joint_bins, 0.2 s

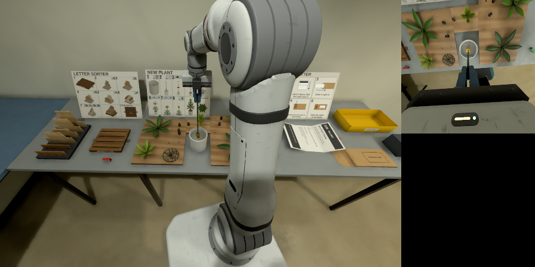R joints 1 13 101 0 66 -164, 540 -4 324, 1 0 -100, -29 -96 -1, 5. Torso joints 485. Base. Camera -1 130 739, 63 -17 -75, -26 -97 0

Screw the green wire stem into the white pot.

128 129 129 128 126 128 1 128 128 128 128
